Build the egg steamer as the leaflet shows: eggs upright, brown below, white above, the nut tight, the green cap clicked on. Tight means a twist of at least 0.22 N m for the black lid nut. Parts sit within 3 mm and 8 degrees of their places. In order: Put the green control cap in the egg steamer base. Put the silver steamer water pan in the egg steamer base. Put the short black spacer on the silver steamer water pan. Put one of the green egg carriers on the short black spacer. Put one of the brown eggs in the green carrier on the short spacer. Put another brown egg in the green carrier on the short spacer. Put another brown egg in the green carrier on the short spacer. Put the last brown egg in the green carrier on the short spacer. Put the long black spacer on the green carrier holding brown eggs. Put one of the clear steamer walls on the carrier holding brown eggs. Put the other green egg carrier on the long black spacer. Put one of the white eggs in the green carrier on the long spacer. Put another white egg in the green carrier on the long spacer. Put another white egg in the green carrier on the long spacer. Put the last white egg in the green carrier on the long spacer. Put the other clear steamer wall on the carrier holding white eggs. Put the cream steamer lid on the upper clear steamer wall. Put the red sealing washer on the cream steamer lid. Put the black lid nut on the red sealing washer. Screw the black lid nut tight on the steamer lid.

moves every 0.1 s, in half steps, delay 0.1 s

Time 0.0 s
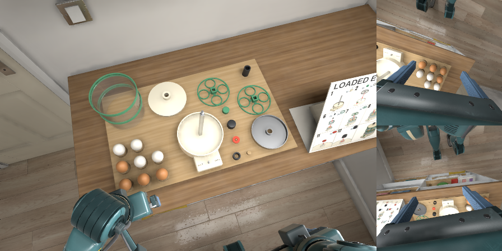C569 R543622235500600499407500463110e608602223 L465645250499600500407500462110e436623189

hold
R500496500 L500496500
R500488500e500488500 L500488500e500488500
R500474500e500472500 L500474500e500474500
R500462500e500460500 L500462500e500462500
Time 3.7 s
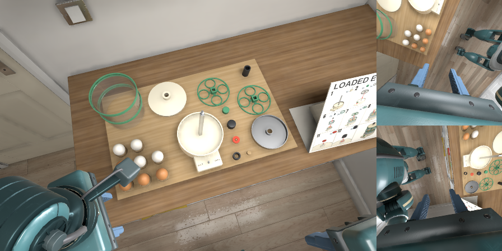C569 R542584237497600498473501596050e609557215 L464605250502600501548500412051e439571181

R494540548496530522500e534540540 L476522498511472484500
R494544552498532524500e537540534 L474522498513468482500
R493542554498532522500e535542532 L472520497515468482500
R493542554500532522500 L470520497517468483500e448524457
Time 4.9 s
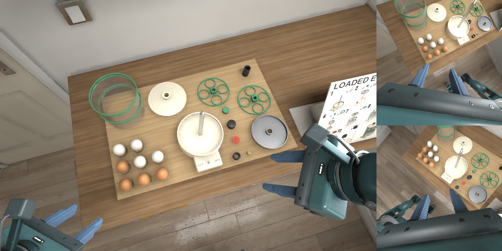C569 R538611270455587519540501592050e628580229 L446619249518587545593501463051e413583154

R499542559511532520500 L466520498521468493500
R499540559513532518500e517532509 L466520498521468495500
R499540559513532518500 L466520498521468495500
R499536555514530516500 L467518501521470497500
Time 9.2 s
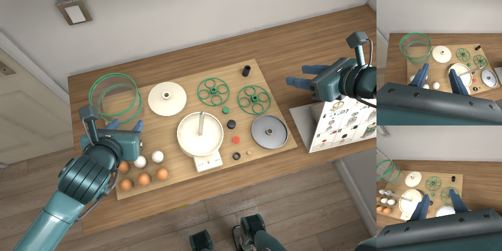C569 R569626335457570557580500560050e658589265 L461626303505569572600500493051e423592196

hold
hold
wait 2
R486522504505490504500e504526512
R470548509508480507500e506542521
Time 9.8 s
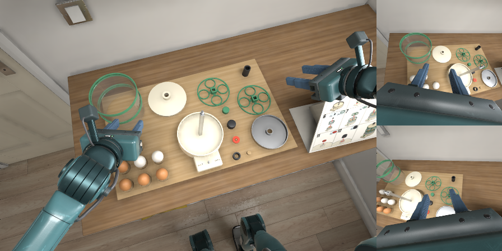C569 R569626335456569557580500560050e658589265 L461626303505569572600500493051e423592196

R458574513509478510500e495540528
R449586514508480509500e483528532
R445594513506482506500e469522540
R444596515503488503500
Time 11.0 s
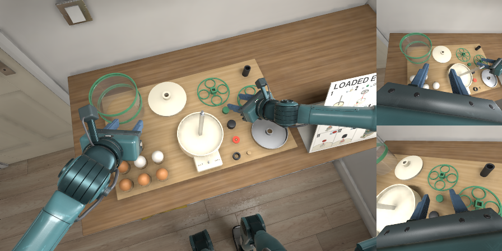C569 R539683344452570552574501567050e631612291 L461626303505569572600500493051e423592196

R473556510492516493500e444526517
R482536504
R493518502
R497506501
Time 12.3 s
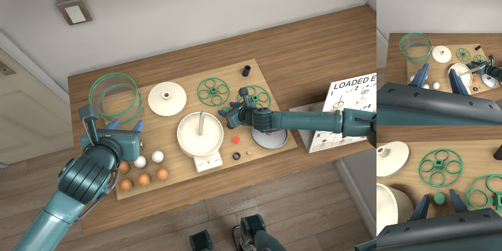C569 R534702346460575553580500560050e618624295 L461626303505569572600500493051e423592196

R500500500
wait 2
R500500500500500500460
R500500500500500500460
R500500500500500500460
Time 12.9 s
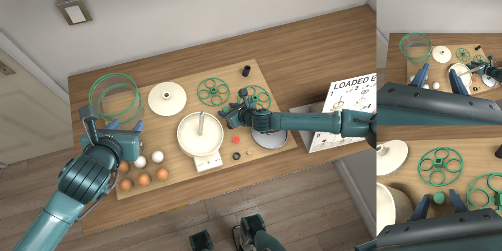C569 R534702346460575553580500560045e618625295 L461626303505569572600500493051e423592196

R500500500500500500464
hold
hold
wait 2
R501472498e501476503
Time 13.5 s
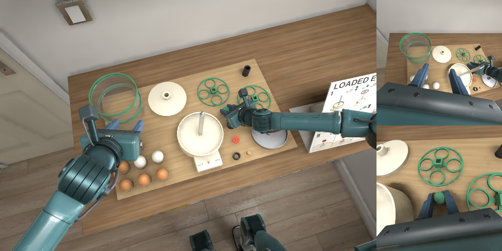C569 R534702346460575553580500560027e618625295 L461626303505569572600500493051e423592196

R498444493500502500500
R491420476500506500500
R482414454498508499500e503450497
R476420433499512497500e492450497
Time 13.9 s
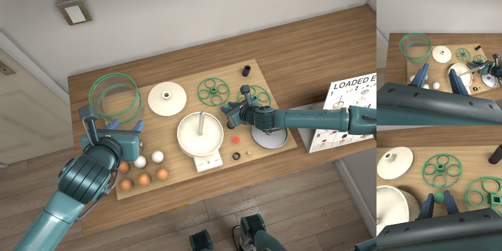C569 R534692344461575554581500558027e620619295 L461626303505569572600500493051e423592196

R471436418501514498500e481464500
R466452408500516500500e463474502
R463464403500516500500e448478504
R462486399500518500500e435488505
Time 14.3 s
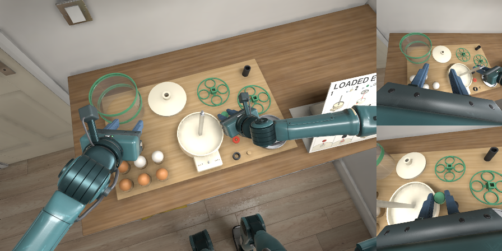C569 R528678328467575557587500550027e616610295 L461626303505569572600500493051e423592196

R463506397500518500500e422502505
R464526401498516499500e415516503
R466540406498516499500
R471550418500516500500
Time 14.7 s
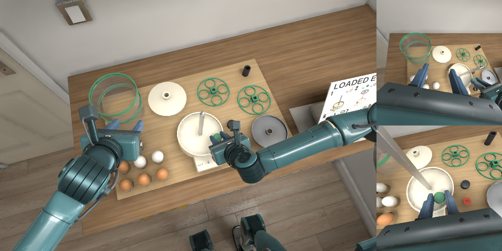C569 R521678307475575561592499539027e601610296 L461626303505569572600500493051e423592196

R476552435500514500500
R486546461500510500500
R495534484500506500500
R499520496
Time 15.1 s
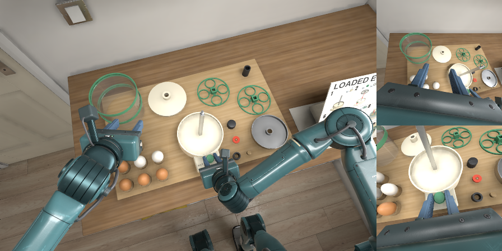C569 R516688293481575563596499530027e585619294 L461626303505569572600500493051e423592196

R501508498
hold
hold
hold
R498506499
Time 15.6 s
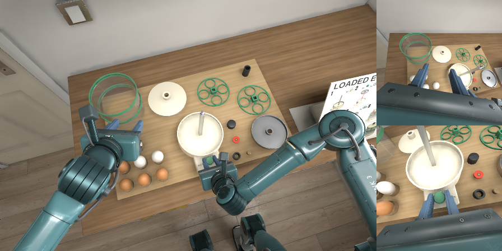C569 R516690292482575564596499529027e584621294 L461626303505569572600500493051e423592196

R498510499
R498512499
R500512500
hold
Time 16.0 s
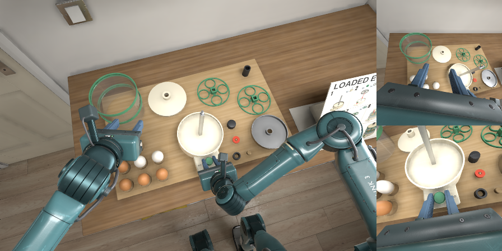C569 R515692292482575564596499529027e584622294 L461626303505569572600500493051e423592196

hold
hold
R500504500
R500510500
R500512500
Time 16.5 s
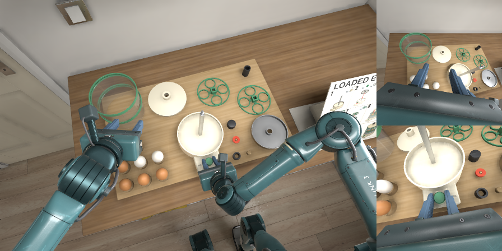C569 R515693292482575564596499529027e584622294 L461626303505569572600500493051e423592196

R500512500
R500516500
R500520500
R500518500498500499500e496504499
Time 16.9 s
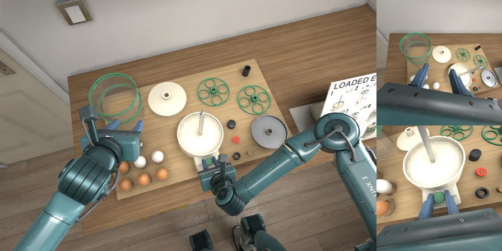C569 R515694292481574564596499528027e583623294 L461626303505569572600500493051e423592196

Re496502499
hold
hold
hold
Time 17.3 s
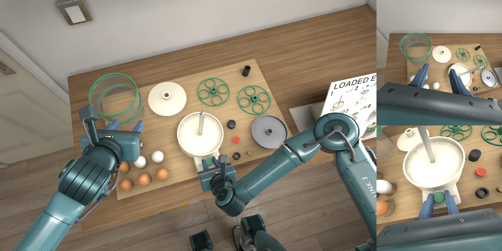C569 R515694292481574565596499528027e583623293 L461626303505569572600500493051e423591196

R500512500
R500506500
R500500500
R500496500
R500494500
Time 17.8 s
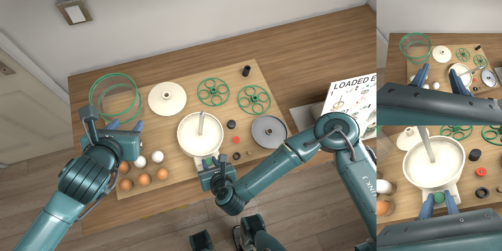C569 R515694292482575564596499528027e583623294 L461626303505569572600500493051e423592196

hold
hold
R500494500500500500521
hold
hold
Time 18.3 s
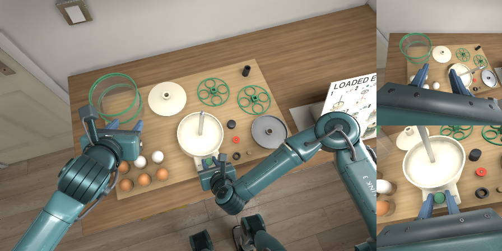C569 R515694293482575564596499528033e584622294 L461626303505569572600500493051e423592196

hold
hold
hold
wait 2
R504480487
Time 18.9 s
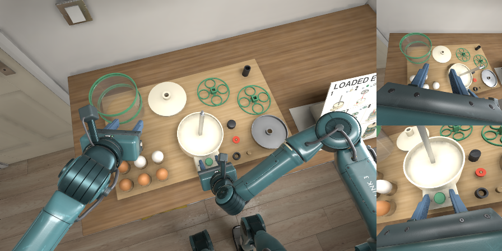C569 R515694292482575564596499528048e584622294 L461626303505569572600500493051e423592196

R517460476500502500500
R547460493502514501500
R576474519504524501500e546482509
R591492543504530499500e558490509
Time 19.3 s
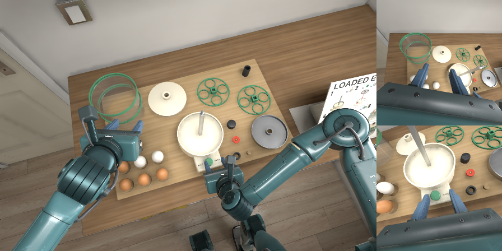C569 R522687290485574565597499522048e586619294 L460626303505569572600500493051e423592196

R593506555504532499500e566496510
R594514559504532499500e570504507
R596514560504532499500e573504503
R597516558503532499500e571504501
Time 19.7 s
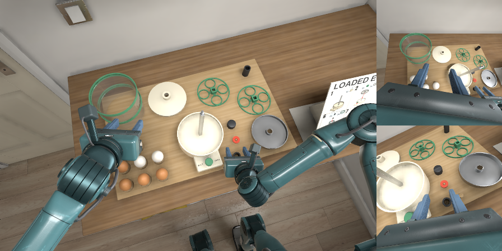C569 R542688302501572569600499500048e600618296 L461626303505569572600500493051e423592196

R594512559504532499500e566498497
R594514559504532499500
R593518557503532499500
R584512552503530499500
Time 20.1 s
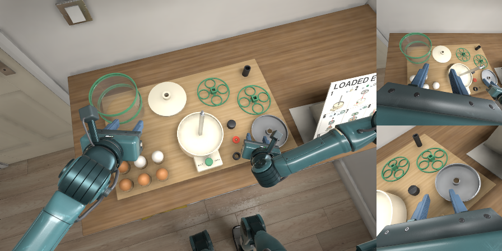C569 R562691314517571569597499477048e614619296 L461626303505569572600500493051e423591196

R573510541503524499500
R553506531503518499500
R535504522503512499500e516498495
R515502511e503494499
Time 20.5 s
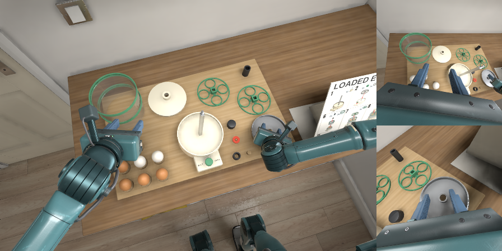C569 R575693322529569566592499461048e625620294 L461626303505569572600500493051e423591196

hold
hold
hold
R500500500
hold
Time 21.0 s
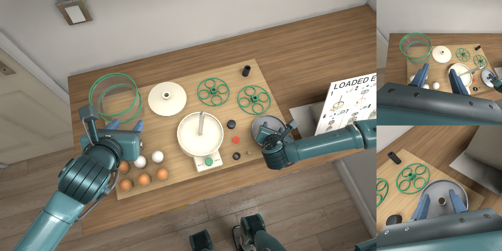C569 R576693323530569566592499460048e625619294 L461626303505569572600500493051e423592196

hold
R501520498
R501538496
R501542496
R501530498
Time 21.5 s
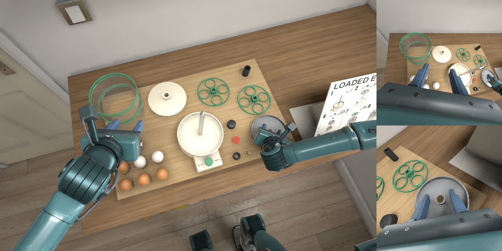C569 R577698323530569566592499460048e625622294 L461626303505569572600500493051e423592196

R499518497
hold
R500500500
hold
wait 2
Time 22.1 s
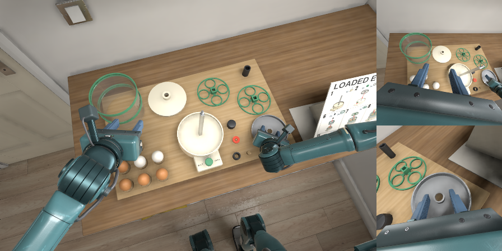C569 R577701322530569566592499460048e624624294 L461626303505569572600500493051e423592196

R500500500500500500460
R500500500500500500460
R500500500500500500460
R500500500500500500462
hold
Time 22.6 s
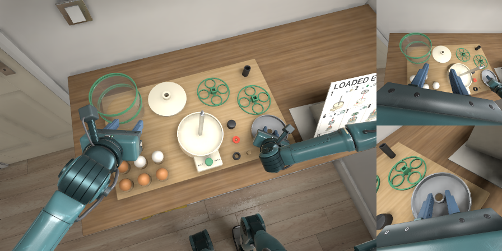C569 R577701322530569566592499460026e624624294 L461626303505569572600500493051e423592196

hold
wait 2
R498474499500506500500
R492444499500510500500
R473418499500504500500e489456502
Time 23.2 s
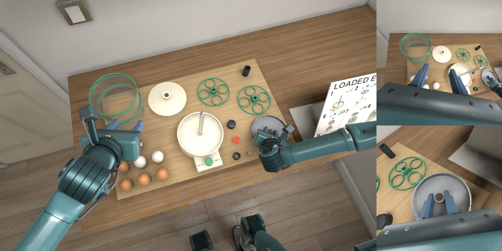C569 R577700322531569566591499459025e624624294 L461626303505569572600500493051e423592196

R454408497500494500500e476450502
R442402497500488500500e474446502
R438404496500484500500e479446499
R438404496502478501500
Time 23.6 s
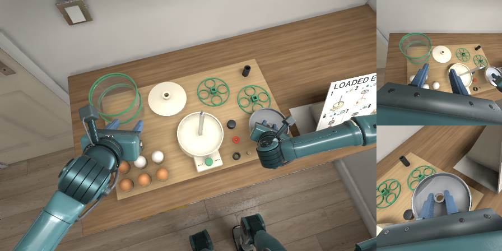C569 R568681322529569566592499460025e620614294 L461626303505569572600500493051e423592196

R438404496503476499500
R437404498500474500500
R435406497500470500500
R434406497500466500500
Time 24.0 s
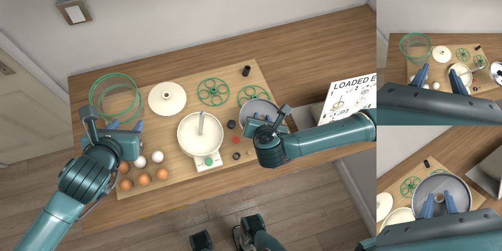C569 R555661321518569570597499476025e616603293 L461626303505569572600500493051e423592196

R430408495500464500500e490452486
R420418494500464500500e479458489
R407432494502464501500e465468492
R397454493502468501500
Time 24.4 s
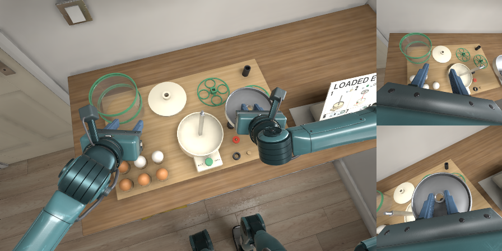C569 R540642320500569572600499502025e613594291 L461626303505569572600500493051e423592196

R391474491500472500500
R398492491499476502500
R410502493501480503500
R434506495501488503500
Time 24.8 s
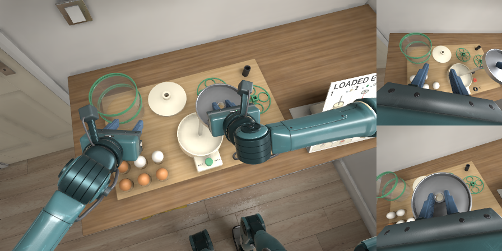C569 R518636319485569570597499523025e600592290 L461626303505569572600500493051e423592196

R459506497
R482502498
R494502500500500500500
R500500500
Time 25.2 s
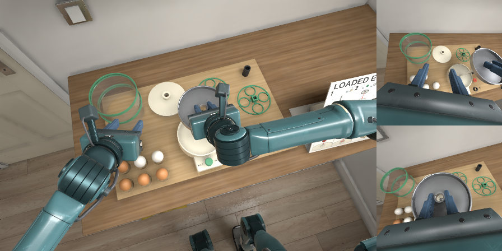C569 R508637318480569570596500528025e592593290 L461626303505569572600500493051e423592196

hold
hold
R502518501
R502536501
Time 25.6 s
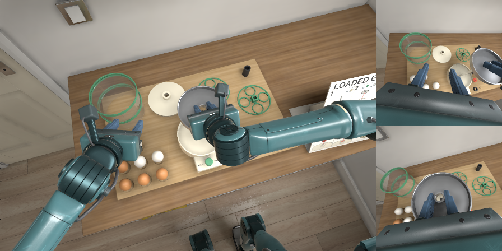C569 R508637318480569570596500528025e592593290 L461626303505569572600500493051e423592196

R502546501e498514506
R500548500
R500562500
R501580498
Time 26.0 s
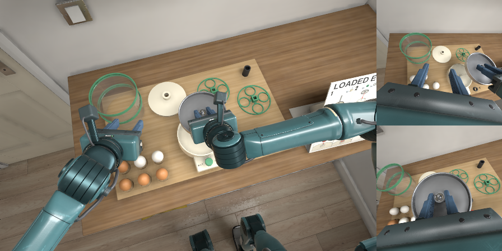C569 R508647318480569570596499528025e592597291 L461626303505569572600500493051e423592196

R500588500
R500592500
R500592500
R501592498e484548505
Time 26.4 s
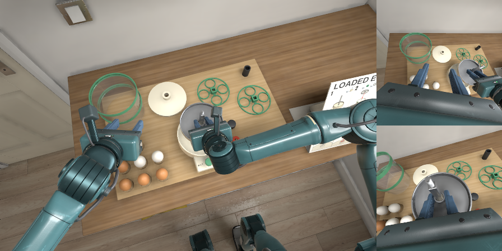C569 R508666318480569569596499528025e590606294 L461626303505569572600500493051e423592196

R501590498e482546502
R500582500e485546501
R500564500e487538500
R500544500e492526499 Le500504500
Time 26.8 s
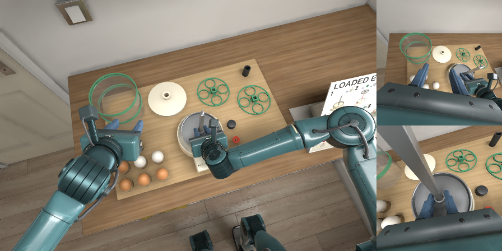C569 R508685318480569569596499528025e587616294 L461626303505569572600500493051e423591196

R501530498e498514499
R501520498
R500506500
R500502500
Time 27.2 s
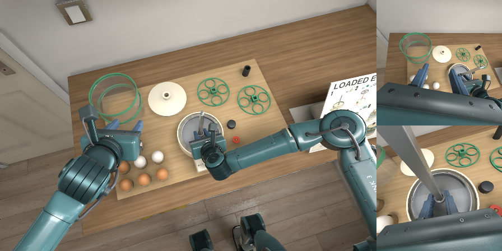C569 R508690318480569570596500528025e585621294 L461626303505569572600500493051e423593196

hold
hold
R500502500500498500521
hold
hold
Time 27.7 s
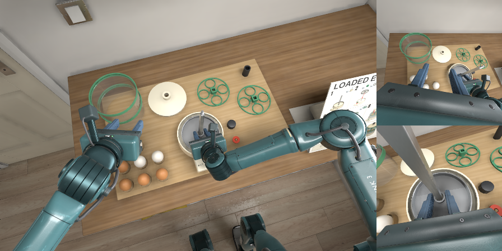C569 R508690317480569569596500529033e585621294 L461626303505569572600500493051e423592196

hold
hold
hold
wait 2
R505484485
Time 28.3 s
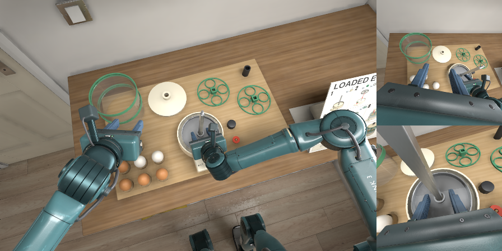C569 R508690318480569569596499529046e586621294 L461626303505569572600500493051e423593196

R512464466500502500500
R526450448500504500500
R542452438500508500500
R563476443501516498500
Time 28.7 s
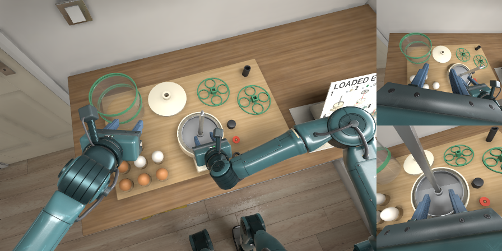C569 R513681308481569570597500526046e588616295 L461626303505569572600500493051e423593196

R583506454501524498500e520500505
R591534469500530500500e520514505
R589548481500530500500e523530506
R582552488498528499500e524540504
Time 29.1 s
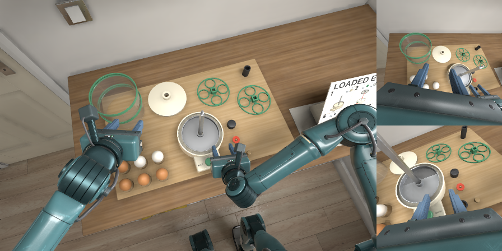C569 R529685301493569572600500510046e592616295 L461626303505569572600500493051e423592196

R568544491500524500500e520530505
R549534493501516498500e516522503
R532520494501510498500
R516510497
